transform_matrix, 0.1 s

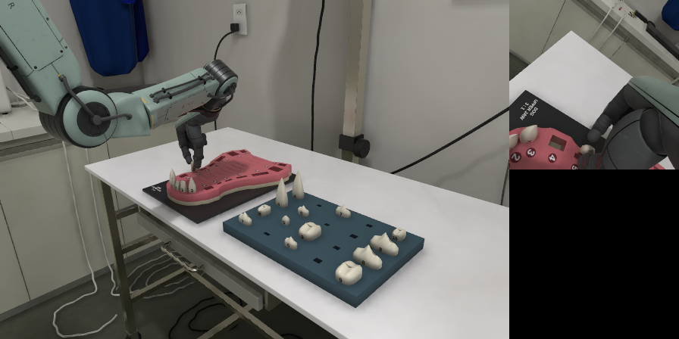R 515 277 837, 0 0 -100, -12 99 0, 7, tips 19 37 149, 21 76 151, 8 50 86, -13 49 79. Camera 138 -660 1209, 48 79 -38, 85 -53 -3
matrix: -0.993 -0.122 0.004 0.515 -0.122 0.993 0.000 0.277 -0.004 0.000 -1.000 0.837; gripper: 0.007; thumb: 0.019 0.037 0.149; index: 0.021 0.076 0.151; middle: 0.008 0.050 0.086; ring: -0.013 0.049 0.079

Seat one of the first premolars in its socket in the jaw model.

matrix: -0.993 -0.121 0.003 0.515 -0.121 0.993 0.001 0.277 -0.003 0.000 -1.000 0.837; gripper: 0.001; thumb: 0.019 0.043 0.149; index: 0.021 0.070 0.151; middle: 0.007 0.053 0.090; ring: -0.013 0.049 0.080
